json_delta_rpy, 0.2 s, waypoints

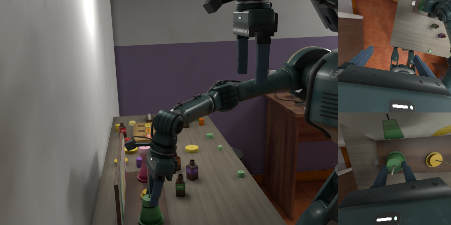R 603 55 83, 25 5 -97, 17 -99 -1, 40. L 395 223 434, 0 0 -100, 0 -100 0, 110. Base. Camera 612 898 554, -7 -96 -27, -100 9 -4

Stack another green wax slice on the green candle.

{"right": {"position": {"x": 0.3, "y": -0.5, "z": -5.5}, "rotation": {"roll": -0.3, "pitch": -0.2, "yaw": -0.4}, "grip": 0.47}, "left": {"position": {"x": 0.1, "y": -1.2, "z": 0.0}}, "base": {"forward": 0.2, "left": 0.5, "turn_left": 0.0}}
